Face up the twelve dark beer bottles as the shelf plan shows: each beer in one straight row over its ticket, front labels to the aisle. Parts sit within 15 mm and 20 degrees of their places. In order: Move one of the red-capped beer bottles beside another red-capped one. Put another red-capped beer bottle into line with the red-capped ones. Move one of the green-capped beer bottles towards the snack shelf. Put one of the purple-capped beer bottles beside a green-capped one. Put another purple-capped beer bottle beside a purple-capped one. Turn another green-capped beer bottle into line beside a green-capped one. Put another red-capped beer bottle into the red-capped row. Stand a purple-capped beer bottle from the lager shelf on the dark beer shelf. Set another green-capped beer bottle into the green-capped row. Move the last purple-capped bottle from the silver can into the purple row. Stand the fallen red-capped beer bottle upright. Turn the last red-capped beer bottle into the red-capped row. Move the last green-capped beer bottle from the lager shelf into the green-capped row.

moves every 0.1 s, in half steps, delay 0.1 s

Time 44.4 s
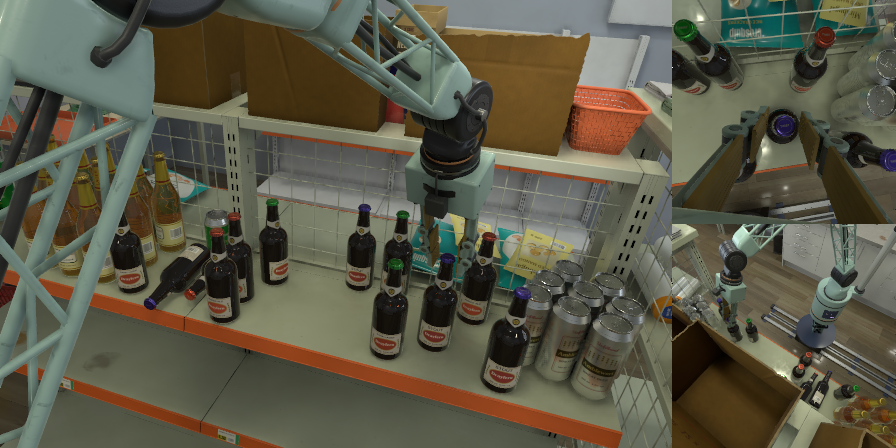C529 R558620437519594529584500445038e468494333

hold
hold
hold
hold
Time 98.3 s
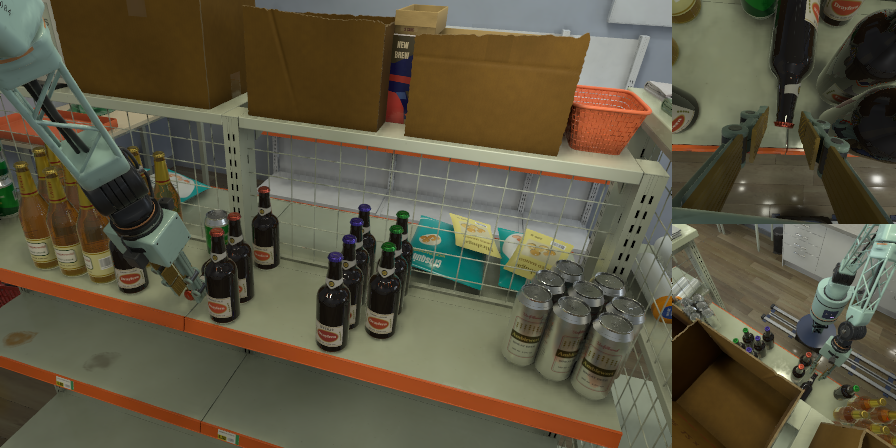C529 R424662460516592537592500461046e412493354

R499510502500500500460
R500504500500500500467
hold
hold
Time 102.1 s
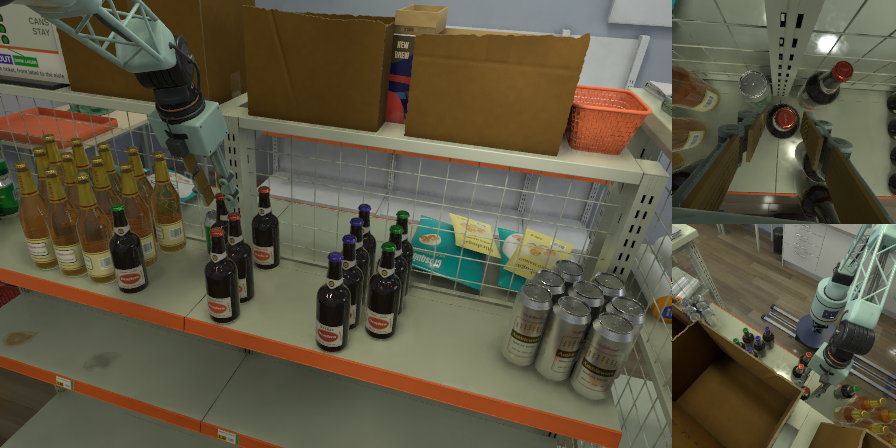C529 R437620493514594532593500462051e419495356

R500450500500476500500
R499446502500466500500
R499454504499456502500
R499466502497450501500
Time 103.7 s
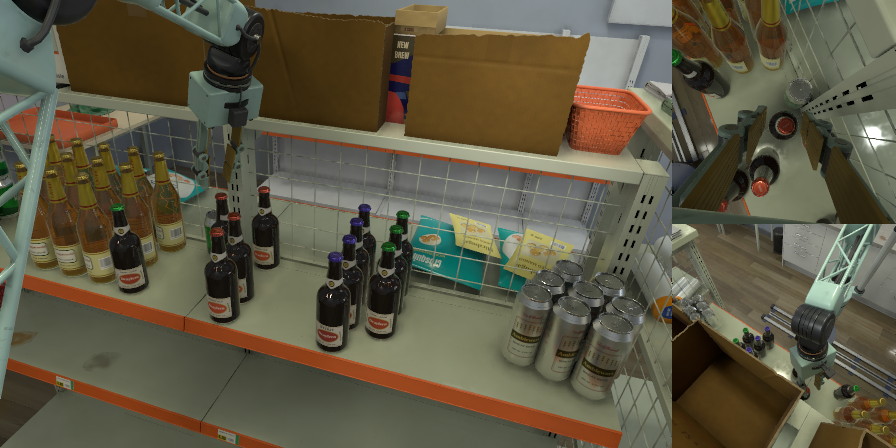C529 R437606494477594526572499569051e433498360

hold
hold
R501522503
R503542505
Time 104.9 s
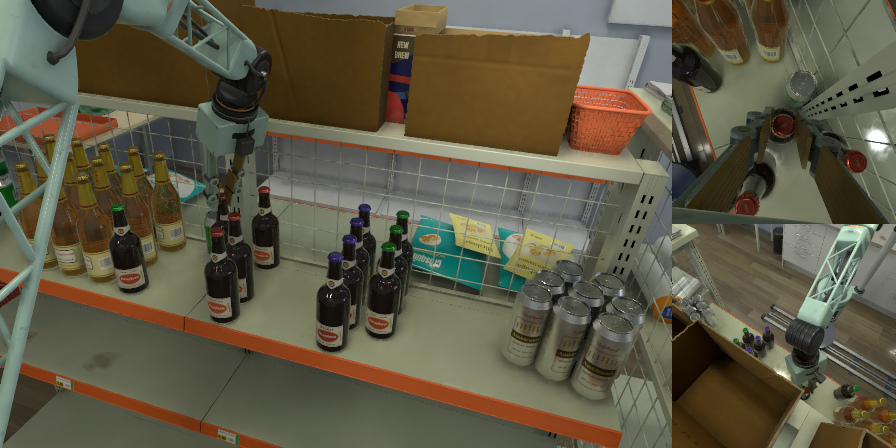C529 R438621495476594525572500569029e434502365

hold
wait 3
R500490500
R501482498
R503474499500508500500
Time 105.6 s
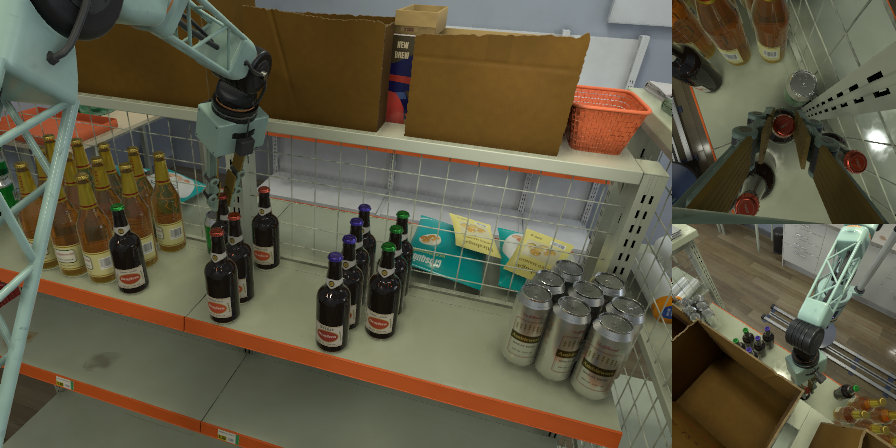C529 R438620495476594525572500569029e434502365

R504474499501516498500
R505476497501526498500
R505482497500534500500
R506486495501538503500
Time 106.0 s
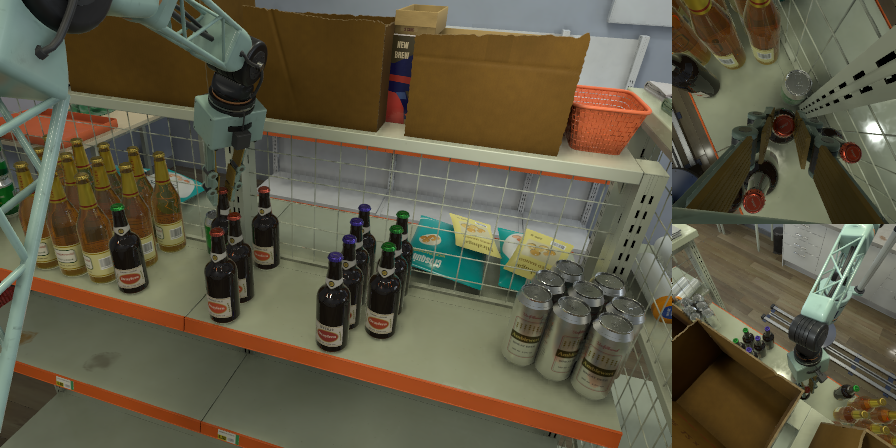C529 R439617495480594528581499559029e432499361

R507490498499538502500
R508494496498536499500
R507494498498536499500
R506494495500538500500
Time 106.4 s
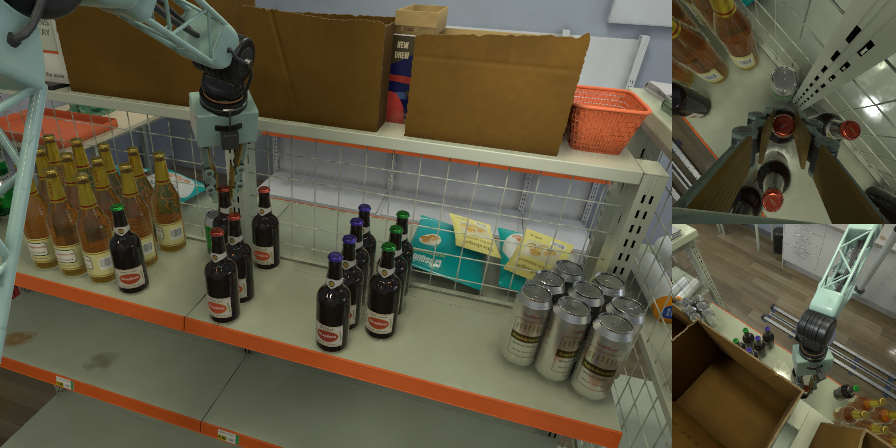C529 R441616494488594532594500535029e429496357

R506494494500538500500
R506494495500538500500
R505496497497538501500
R508494496499536502500
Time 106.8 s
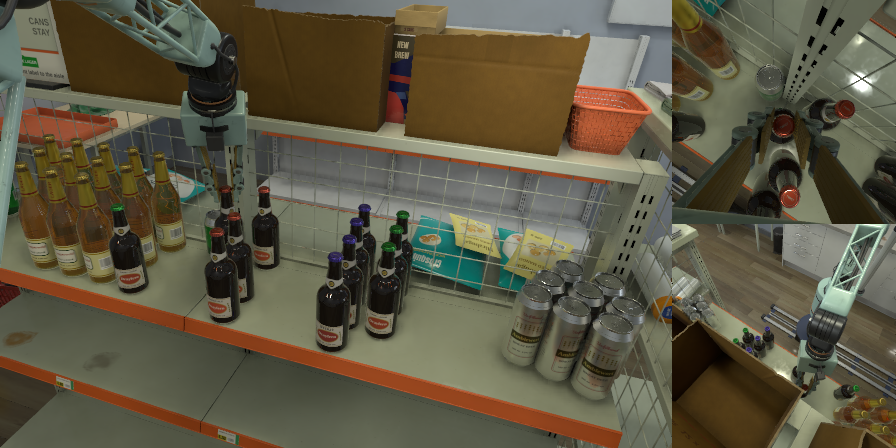C529 R442616494497594535599499511029e427495355

R509494497500536500500
R508496496500538500500
R503494497500538500500
R505496497499538502500
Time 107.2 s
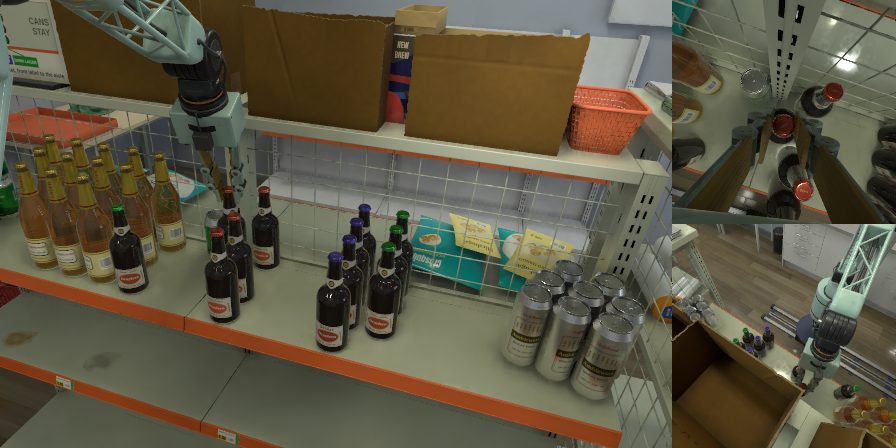C529 R443615493506594534599499484029e424494354

R506494495502536501500
R508496496502536501500
R506496495500538500500
R506496495499538502500
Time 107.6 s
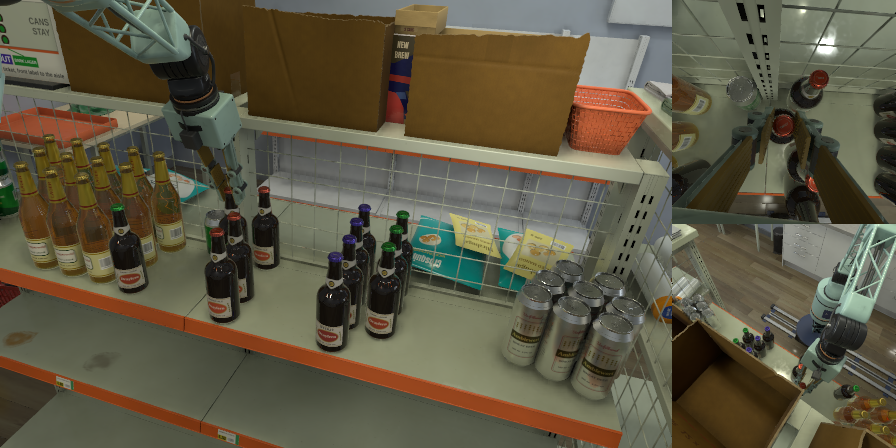C529 R445616492515594532591500459029e422495355

R505496497499538502500
R505498497500538500500
R505498497500536500500
R503502497500536500500
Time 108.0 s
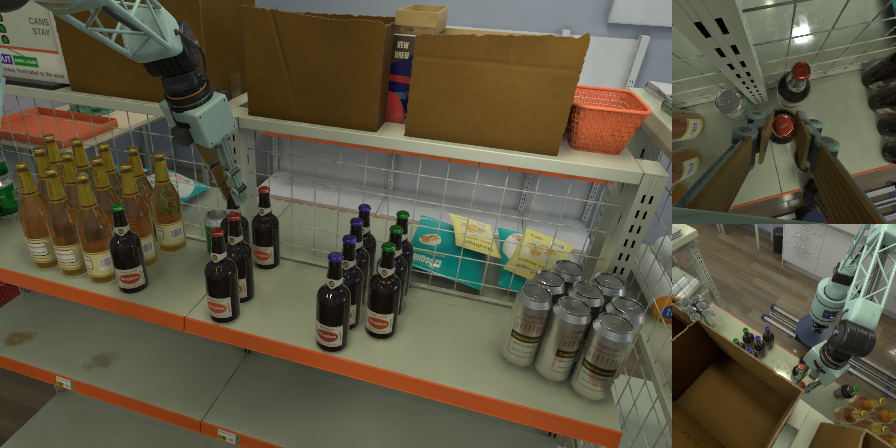C529 R446615492523594525574499433029e419497360

R503502497502536501500
R501504498502530501500
R503508499500522500500
R501504498500512500500
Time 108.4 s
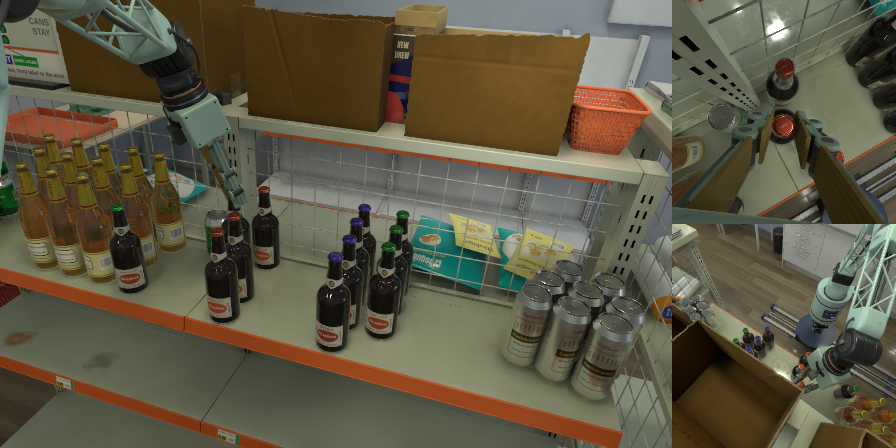C529 R447617491528594520558500418029e418499363

hold
hold
hold
hold
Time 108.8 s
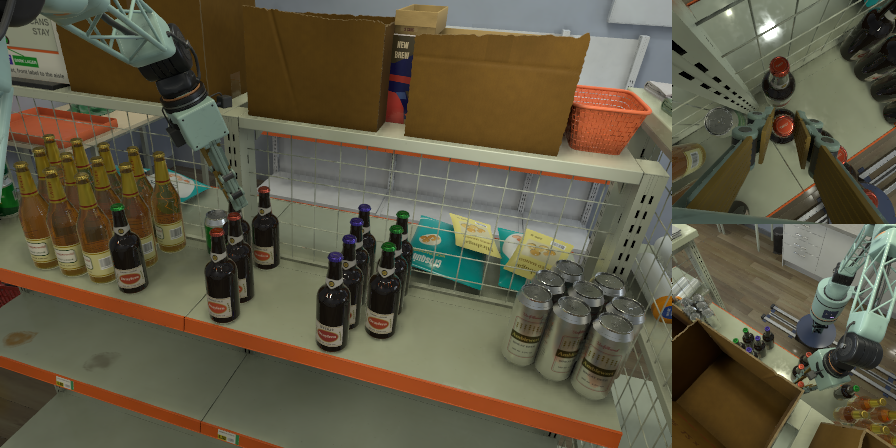C529 R447618491529594519553500415029e418500364

hold
R509498499
R518500495
R523502493
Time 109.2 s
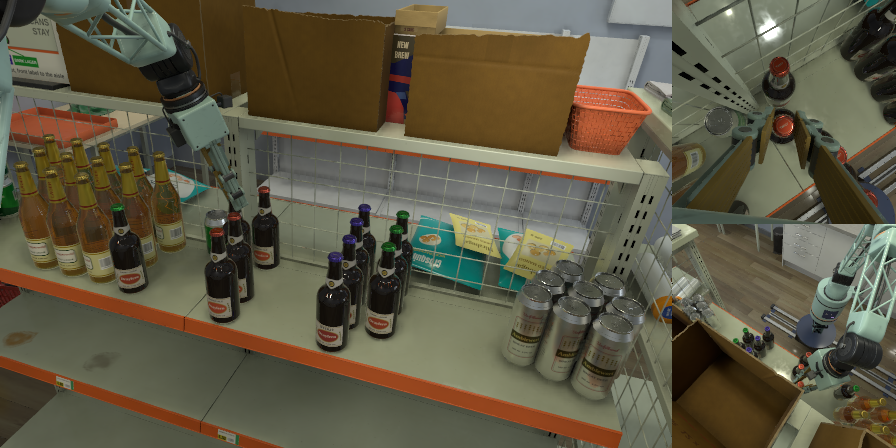C529 R448618491529594518553500415029e418500364

R524502491
R524502491
R524502491
R521502492
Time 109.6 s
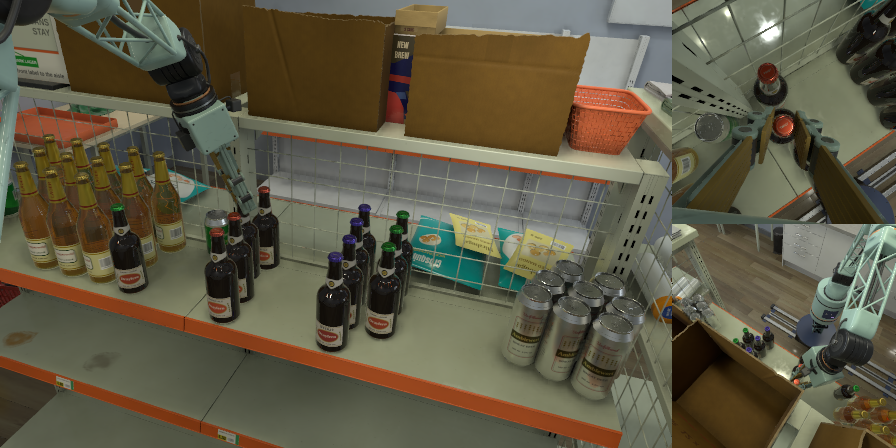C529 R452619490529594519553500415029e420499363

R521502494
R514502496
R507506498500500500522
R500504500
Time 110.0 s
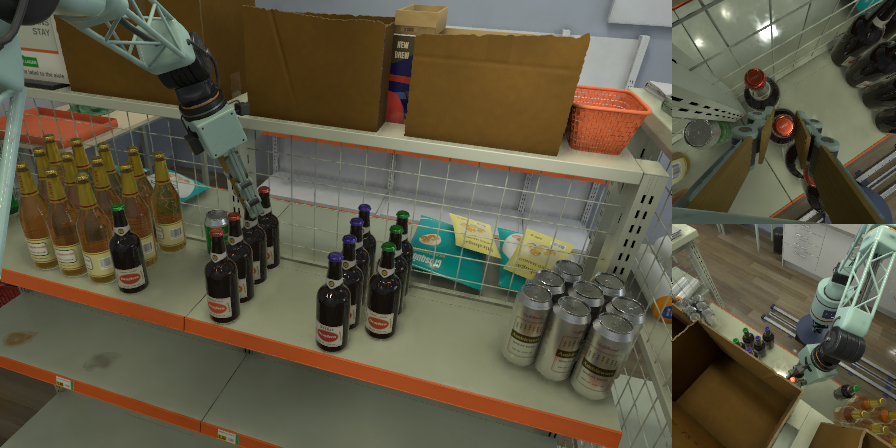C529 R457621488529594518553500415029e422499363

hold
hold
hold
hold
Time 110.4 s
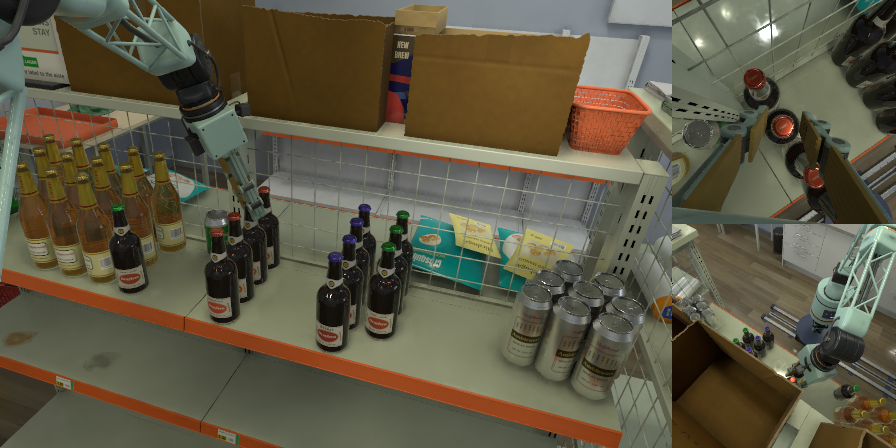C529 R457621488529594519553500415051e422499363

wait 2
R500486500
R500468500
R500448500500496500500
R498442499498490499500
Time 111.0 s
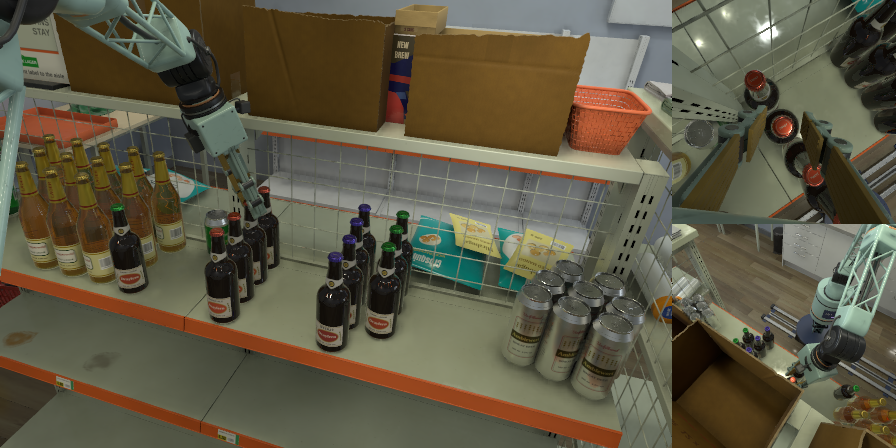C529 R457618488529594519553500415051e422498362

R486450498498484499500
R468460494500478500500
R447474490500472500500
R429482486499468502500
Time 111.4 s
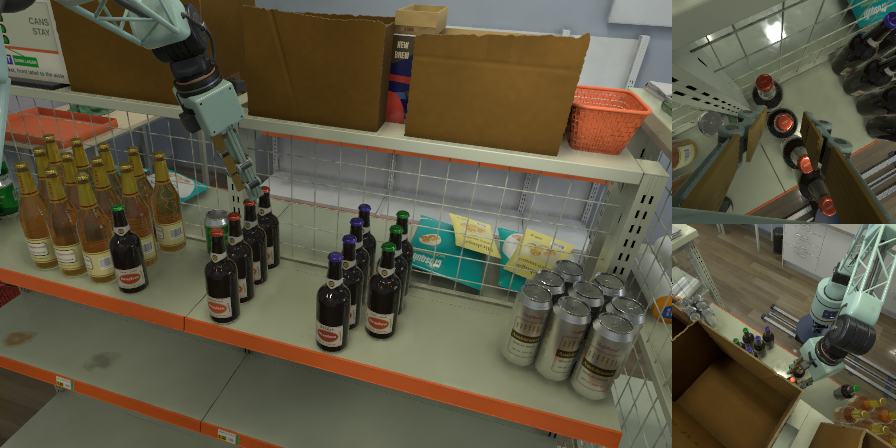C529 R452607488526594522564500423051e420494355

R409492484499464502500
R395494482499464502500
R387496479497464501500
R385498481497464503500
